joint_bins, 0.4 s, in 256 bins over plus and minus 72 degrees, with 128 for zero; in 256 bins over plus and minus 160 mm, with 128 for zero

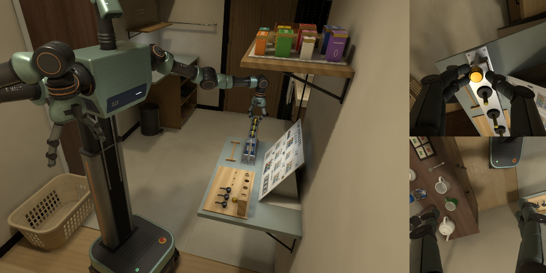R joints 27 99 126 -67 106 127, 332 -395 490, 0 0 -100, 0 100 0, 126, tips 0 -75 146, 12 74 147, -12 74 147. L joints 44 48 33 32 -89 134, 480 684 166, 0 0 -100, 99 -14 0, 25, tips 0 22 145, 12 -21 146, -12 -21 146. Torso joints 837. Base. Camera 916 -744 882, -42 75 -51, 87 50 3

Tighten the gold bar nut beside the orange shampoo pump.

128 128 128 128 128 128 255 128 128 128 128 128 128 128 128 128 130 128 125 127 129 169 51 128 128 128 128 128 128 128 128 128 128 128 128 128
